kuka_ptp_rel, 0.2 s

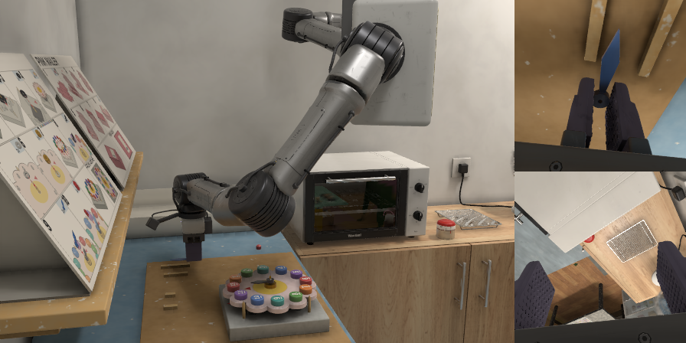R joints 108 31 72 121 72 89 26, 48 -623 488, 0 0 -100, 0 -100 0, 94. L joints 30 31 -55 92 42 -87 72, 464 184 61, 0 0 -100, 43 -90 0, 15. Torso joints 492. Base. Camera -22 1325 542, 26 -94 -21, -96 -27 -1

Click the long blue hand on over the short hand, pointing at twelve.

R: PTP_REL {A1 0.00, A2 -0.02, A3 0.00, A4 -0.03, A5 0.01, A6 0.02, A7 0.05}
L: PTP_REL {A1 -3.80, A2 5.74, A3 1.38, A4 9.02, A5 0.62, A6 -1.24, A7 2.37}
L: GRIP(0.0)
